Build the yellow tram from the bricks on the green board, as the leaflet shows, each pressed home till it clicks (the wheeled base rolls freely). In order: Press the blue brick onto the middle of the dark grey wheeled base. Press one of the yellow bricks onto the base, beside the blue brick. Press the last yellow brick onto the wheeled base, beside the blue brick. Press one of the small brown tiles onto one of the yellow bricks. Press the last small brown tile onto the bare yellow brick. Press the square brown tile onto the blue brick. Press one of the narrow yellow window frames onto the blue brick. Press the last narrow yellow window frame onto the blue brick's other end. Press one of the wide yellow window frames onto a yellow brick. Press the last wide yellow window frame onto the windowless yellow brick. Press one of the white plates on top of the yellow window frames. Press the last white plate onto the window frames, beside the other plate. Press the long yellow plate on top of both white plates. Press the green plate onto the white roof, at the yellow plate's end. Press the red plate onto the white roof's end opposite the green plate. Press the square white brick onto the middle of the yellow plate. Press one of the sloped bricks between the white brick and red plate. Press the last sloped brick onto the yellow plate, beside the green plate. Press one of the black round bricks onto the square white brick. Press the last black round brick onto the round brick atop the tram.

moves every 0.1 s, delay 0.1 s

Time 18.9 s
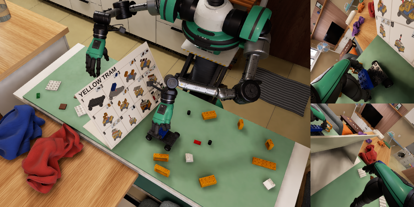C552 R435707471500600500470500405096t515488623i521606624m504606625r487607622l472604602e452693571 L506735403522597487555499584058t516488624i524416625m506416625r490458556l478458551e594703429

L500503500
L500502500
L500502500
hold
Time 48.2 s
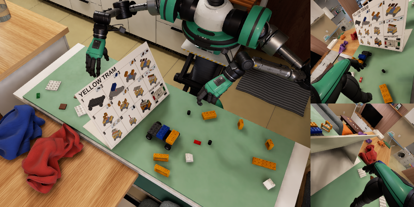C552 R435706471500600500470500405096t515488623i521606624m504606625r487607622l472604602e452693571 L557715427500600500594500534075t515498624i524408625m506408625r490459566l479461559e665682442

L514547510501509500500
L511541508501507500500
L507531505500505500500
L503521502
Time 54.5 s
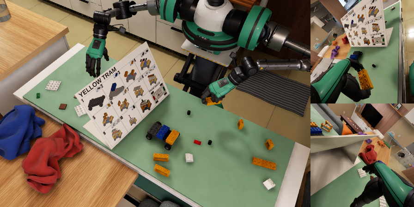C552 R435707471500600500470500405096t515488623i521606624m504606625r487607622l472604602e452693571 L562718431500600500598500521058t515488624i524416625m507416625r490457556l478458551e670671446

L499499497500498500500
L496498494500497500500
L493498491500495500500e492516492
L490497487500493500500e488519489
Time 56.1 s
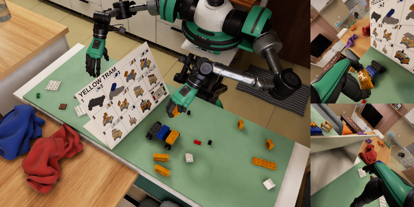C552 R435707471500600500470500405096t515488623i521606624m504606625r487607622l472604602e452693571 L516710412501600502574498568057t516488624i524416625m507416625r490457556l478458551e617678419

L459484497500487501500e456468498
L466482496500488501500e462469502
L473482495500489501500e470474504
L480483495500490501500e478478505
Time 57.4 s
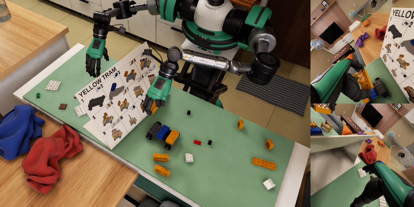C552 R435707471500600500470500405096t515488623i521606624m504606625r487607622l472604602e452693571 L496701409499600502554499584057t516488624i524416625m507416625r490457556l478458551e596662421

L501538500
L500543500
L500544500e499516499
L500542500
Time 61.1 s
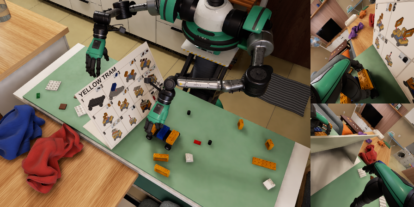C552 R435707471500600500470500405096t515488623i521606624m504606625r487607622l472604602e452693571 L496736408501600501553499585057t515488624i524416625m506416625r490457556l478458551e595677421

L500502501
L501502502
hold
L501501502
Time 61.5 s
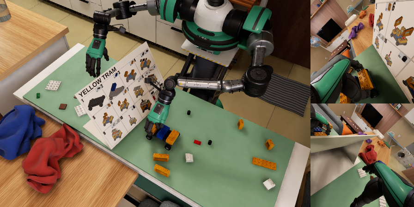C552 R435707471500600500470500405096t515488623i521606624m504606625r487607622l472604602e452693571 L497737409501600500553499585057t515488624i524416625m506416625r490457556l478458551e595677421

Lt503465492
L500501501
L500501500
hold
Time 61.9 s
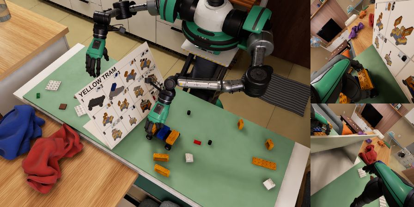C552 R435707471500600500470500405096t515488623i521606624m504606625r487607622l472604602e452693571 L496737409501600500553499585057t515488624i524416625m506416625r490457556l478458551e595677421

hold
L501500500
L501499500t503473495i499514499m499513498
Lt501491500i500505500m500505500
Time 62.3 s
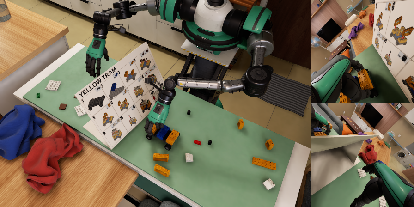C552 R435707471500600500470500405096t515488623i521606624m504606625r487607622l472604602e452693571 L497737409501600501553499585057t515488624i524416625m506416625r490457556l478458551e595677421

Lt500501500i500499500m500499500
Lt500501500i500499500
Lt500501500i500498500m500498500
Lt500502500i500498500m500498500
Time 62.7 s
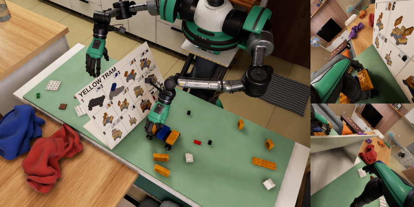C552 R435707471500600500470500405096t515488623i521606624m504606625r487607622l472604602e452693571 L497737409501600501553499585063t514491624i524413625m506413625r490457556l478458551e595677421

Lt500506500i500494500m500495500r500501501l500501501
Li500495500m500495500r500501502l500501504
L500499500t500503500i500498500m500498500r500502506l500501503
L500494500t501500500i500502500m500502500r500501504l501501506
L500489500t501499500i499504500m500503500r500503504l501501504
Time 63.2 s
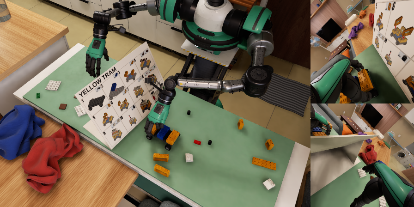C552 R435707471500600500470500405096t515488623i521606624m504606625r487607622l472604602e452693571 L497736409501600501553499585072t514496624i524409626m506409625r490459560l478460554e595677421

L500487500r500502503l501501504
L500488500t500497500i500502500m500502500r500500505l500501503
L500492500500501500500t500492500i500506500m500507500
Lt500488500i500511500m500512500l500500501
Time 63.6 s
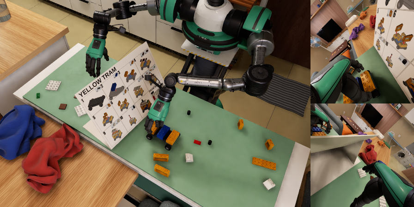C552 R435707471500600500470500405096t515488623i521606624m504606625r487607622l472604602e452693571 L497731409501600501553499585067t515494624i524413626m506412625r490461565l479461559e595675420

L501499500500501500500t500488500i500511500m500512500
L501500500500501500500t500489500i500512500m500511500
L501500500500502500500t500497500i500502500m500502500
Lt501487498i499507499m500507498r500500498l500500498
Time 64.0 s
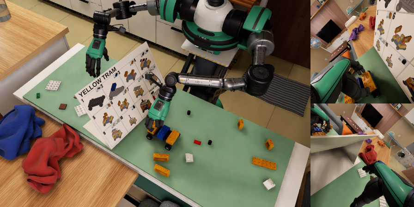C552 R435707471500600500470500405096t515488623i521606624m504606625r487607622l472604602e452693571 L497731409501600501555499584039t515480624i524426626m506426625r490460566l478461560e596675420

L500499499500501500500t500499500i500502500m500502500r499500500l501500500
L500499499500501500500t500495499i500505499m500504499r500500499
L501500500500501500500t501485496i500510498m500508498r500500498l500499498
L501500500500501500500t499501500i500499500m500500501r500500501l500500501
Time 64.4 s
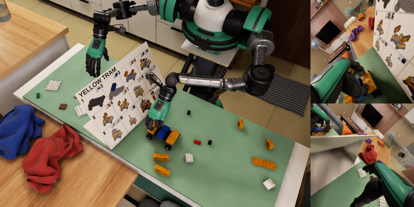C552 R435707471500600500470500405096t515488623i521606624m504606625r487607622l472604602e452693571 L497731408501600501556499583030t516475624i523430625m506430624r490460565l479461560e596675420

L500500500500501500500t499505501i500497501r500500501l500500501
L500500500500501500500l500500501
L500502500m500498500
L500504500
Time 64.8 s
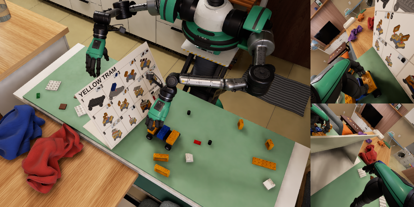C552 R435707471500600500470500405096t515488623i521606624m504606625r487607622l472604602e452693571 L497731408501600501558499582032t515476624i523430625m506430626r490460566l478461560e597675420

L500505500499500501500
L501506501
L501508501499500501500
L501511501499500500500
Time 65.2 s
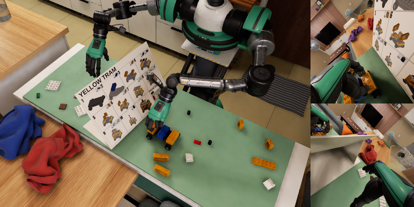C552 R435706471500600500470500405096t515488623i521606624m504606625r487607622l472604602e452693571 L497732408499600499558501582033t514477624i523430625m506429625r490460566l478461559e597676420

L501514500499500500500
L501517500499500500500t501500501i501499500
L502518500499500500500m500499501e501504500
L502521499498500500500i501498500
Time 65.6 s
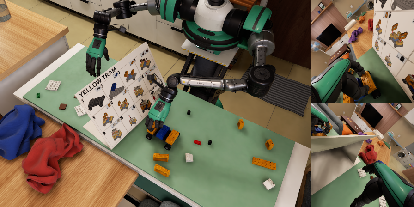C552 R435706472500600500470500405096t515488623i521606624m504606625r487607622l472604602e452693571 L497733409498600497558503582033t514477624i524430625m506429625r490460566l478461559e597676420

L502524498498500500500i500499500
L502527498t503501501i499500500
L501527497503500497500t504501502
L501527496507500494500t505502502i500501500
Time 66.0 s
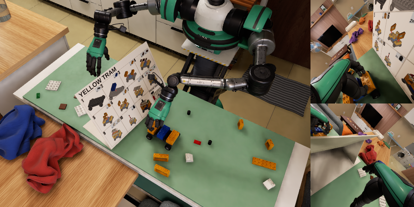C552 R436706472500600500470500405096t515488623i521606624m504606625r487607622l472604602e452693571 L497733409498600496558504581032t512476623i524429625m506428626r490460566l478461559e596676420

L501527496506500495500m500501500
L503526498t503494499i500502500m500503500r500500499l501500499
L504522500500499499500t503487497i500503500m500503499r500500497l501500497
L504517501499499500500t503490498i500502500m500502500
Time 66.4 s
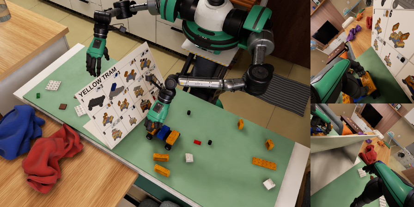C552 R435706472500600500470500405096t515488623i521606624m504606625r487607622l472604602e452693571 L496733408501600502558498581032t512479625i523432624m506431624r490460565l479461559e595676420

L504512501498500501500t503493499i500501501m500500501r500500497
L503507500498500501500t502498500m500498501r500500497l500500498
L502505501499500500500t500507501i500497501m500494502r500500502l500500502
Li500496501m500492503r500499503l500500502
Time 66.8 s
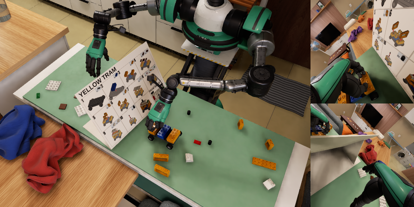C552 R435707471500600500470500405096t515488623i521606624m504606625r487607622l472604602e452693570 L497734408499600498558502582022t515471623i523432625m506435623r490460562l479460556e597677420

Lt500507501i500495501m500491503
Lt500508502m500491503r500500502l500500502
Lt501509502i501495501
L500500499500500500500t501509502i501495501m500494502
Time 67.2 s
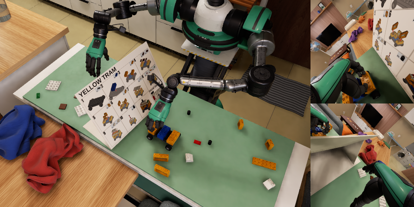C552 R435706472500600500470500405096t515488623i521606624m504606625r487607622l472604602e452693571 L497733408499600498558503581027t514472623i523431625m506429625r490459565l479461559e597676420

R500500499 Lt501510502i501495501
Lt501510501i500499500
Li500502500m500503499
Lm500505499
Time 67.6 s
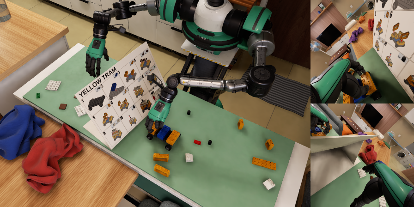C552 R435706471500600500470500405096t515488623i521606624m504606625r487607622l472604602e452693570 L497733408498600498558503581039t515479625i524427626m506424627r490460566l479461559e597676420

hold
Rm500497500 Lt500497500m500504499
Ri498500500m500480498r500487501l500497502 Lt499495500
Ri496500500m500453483r500460494l502476507 Lt499495500m500504499
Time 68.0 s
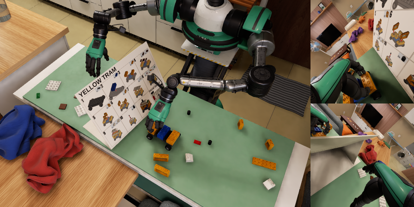C552 R435706471500600500470500405096t515488623i521606624m504601625r488604622l472604602e452693570 L497733408498600497558503581038t516481625i524428626m506428625r490460566l479461559e597676420

Ri495500500m502444459r502439468l506444494 Lt499496499i500501499m500503499
Rm502460454r503448451l507439465 L500501500t499496499m500501500
Ri498500500m502483466r502474452l505461454 Li499502499m500499500
Rr501495473l502489464 Lt500496500
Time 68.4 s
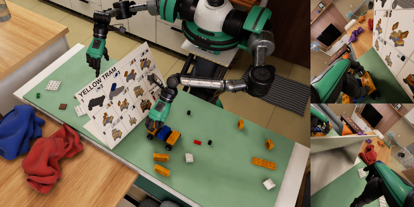C552 R435706471500600500470500405071t515488623i516604624m506544579r490540577l479538576e452693570 L497733408499600498558503582035t515479624i524428625m506431625r490460566l479461559e597676420

Rl500500487 Li499503500
Rt500501500i500499500m500500499l500501494 Lt500498499i500499500m500496500
Rt500505501i500496501r500500499 L500500499t500500499i500497500m500495500
Rt500505501i500495501 L500498499i501496500m500497500
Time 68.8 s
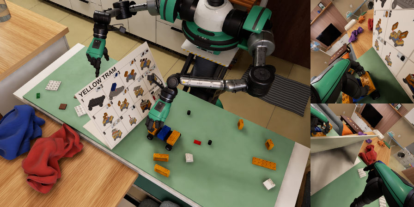C552 R435706471500600500470500405069t515490623i516603624m506543574r490540566l478539560e452693570 L497733408499600498558503581036t515479624i523429625m506427625r490460566l479461559e597676420

R497502500t500509501i500491501 L500495500i501496501m500498501
R493505499t500512500i500487499 L500491500t500501500i500498500
R490508498t500513496i500487494 L500485500m500501500
R488509498t499512490i499487487 L500480500501500499500t500502501i500501500m500501500
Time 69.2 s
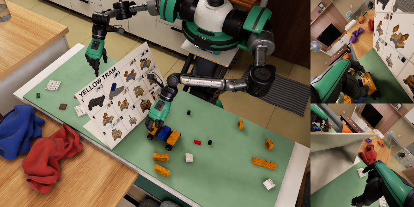C552 R432708471500600500470500405048t516503624i516589624m506543574r490540566l478539560e452694570 L497730408499600498558503582039t515479624i524425625m506425626r490460566l479461559e598675420

R486511497t500513483i500488484 L500479500502500499500
R483513496i501490488 L500480500502500499500
R481515496i501497495 L500487500
R480516496t500504497i500498499
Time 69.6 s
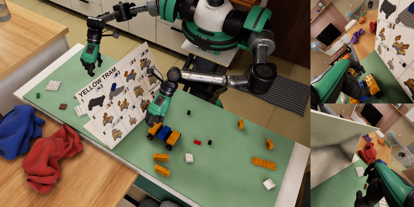C552 R425714469500600500470500405029t516516607i516575608m506543574r490540566l478539560e452696568 L497722408500600500558500582039t515481625i524426626m506426626r490460566l479461559e597672420

R480516496t500501500i500498499
R480516496t501505499i501493498m500500498r500500499l501500499
R479516496t501502500i500499500m500501500r500500501l501500500
R479517496m501500500r500500501
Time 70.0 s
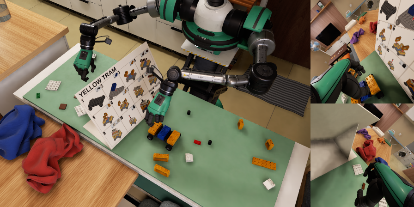C552 R416721467500600500470501405023t516520607i517571607m506544573r490540566l479539559e452698564 L497722408500600500558500582039t515480625i524426626m506426626r490460566l479461559e597672420

R479517496m500500501r500500501
R479517495
R479516496i500501500
R480517496
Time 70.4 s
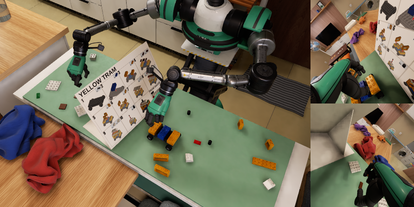C552 R407729465500600500470501405024t517519607i516574608m506544574r490540566l479539560e452701559 L497722408500600500558500582039t515480625i524426626m506426626r490460566l479461559e597672420

R481517496
R483517496
R484516497
R486517498
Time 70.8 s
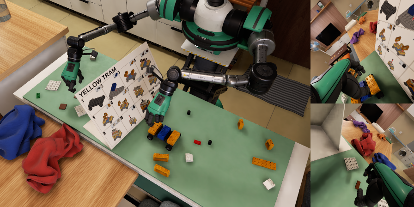C552 R399736464500600501470501405025t517519607i516575608m506544574r490540566l479539560e453703554 L497722408500600500558500582039t515480625i524426626m506426626r490460566l479461559e597672420

R490515498
R494512499
R496510499
R498509499
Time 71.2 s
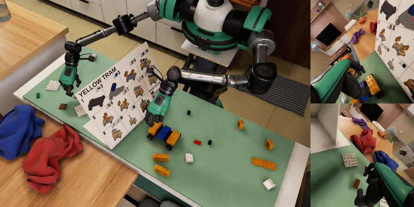C552 R396742463500600500470500405025t517519607i516575608m506544574r490540566l479539560e453704551 L497722408500600500558500582039t515480625i524426626m506426626r490460566l479461559e597672420

R499506500500501500500
hold
hold
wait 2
R500500500500499500500
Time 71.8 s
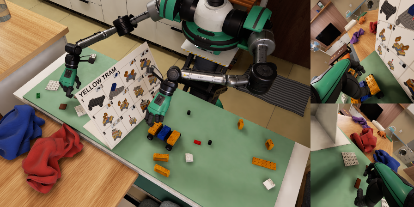C552 R396744463500600500469500405025t517519607i516575608m506544574r490540566l479539560e454704551 L497722408500600500558500582039t515480625i524426626m506426626r490460566l479461559e597672420

R500502499499497500500
R500504498499496500500
R499505498
R500505499
